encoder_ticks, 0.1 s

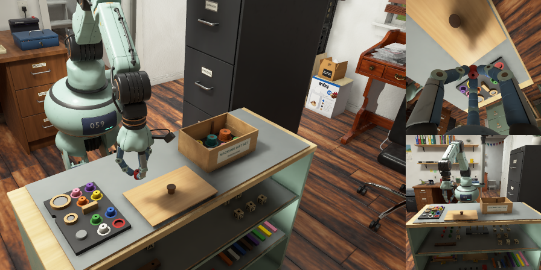R joints 9 37 79 2 55 56, 566 -85 930, 0 1 -100, 42 -91 -1, 17, tips 0 -17 146, 14 8 147, -14 8 146. Torso joints 267. Base. Camera 1250 -403 1506, -67 53 -52, 59 81 6
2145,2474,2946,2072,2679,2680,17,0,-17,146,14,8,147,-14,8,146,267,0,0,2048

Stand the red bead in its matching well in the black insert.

2187,2546,2838,2076,2713,2638,2,0,-7,142,3,0,140,-2,1,140,267,0,0,2048
